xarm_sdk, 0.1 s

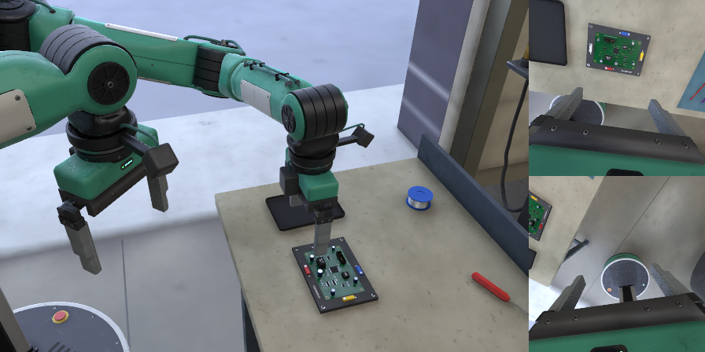R 578 -2 1124, 0 0 -100, 0 -100 0, 110. L 701 257 981, -1 1 -100, 71 -71 -1, 110. Camera 936 -293 1532, -40 69 -61, 87 49 -1
right.set_servo_cartesian([577.8, -1.8, 1124.1, 179.9, 0.1, 0.0])
right.set_gripper_position(850)
left.set_servo_cartesian([700.7, 257.3, 980.8, -179.5, 0.0, 45.0])
left.set_gripper_position(850)

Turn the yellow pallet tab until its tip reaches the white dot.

finish()
